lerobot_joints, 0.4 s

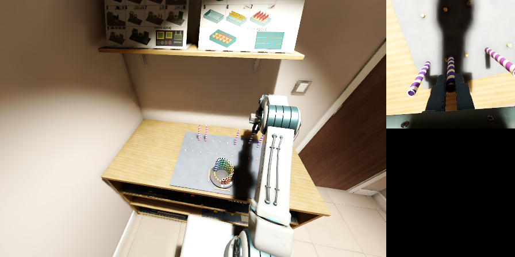R joints 5 50 -9 64 7 66 -7, 701 -109 970, 0 -1 -100, 11 99 -1, 12. Torso joints 530. Base. Camera 6 166 1549, 73 15 -66, 20 -98 0
{"j1.pos": 4.9, "j2.pos": 49.7, "j3.pos": -9.0, "j4.pos": 64.1, "j5.pos": 7.0, "j6.pos": 66.4, "j7.pos": -6.9, "grip.pos": 11, "t1.pos": 530.3, "forward.pos": 0.0, "left.pos": 0.0, "turn_left.pos": 0.0}

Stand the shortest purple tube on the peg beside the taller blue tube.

{"j1.pos": -2.2, "j2.pos": 38.8, "j3.pos": -9.1, "j4.pos": 81.9, "j5.pos": 6.1, "j6.pos": 59.7, "j7.pos": -1.5, "grip.pos": 9, "t1.pos": 530.2, "forward.pos": -0.2, "left.pos": 0.0, "turn_left.pos": 0.0}
